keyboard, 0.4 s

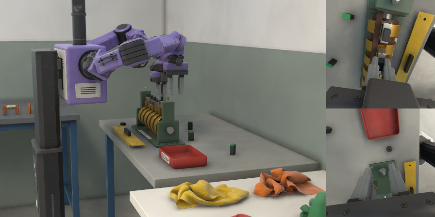R 52 274 1958, 0 100 0, -95 0 -31, 33. L -9 331 2181, 0 100 -1, -95 0 -30, 12. Base. Camera 1356, 0 17 98, 100 0 0

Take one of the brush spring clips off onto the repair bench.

L> a6 r54 w24 x12
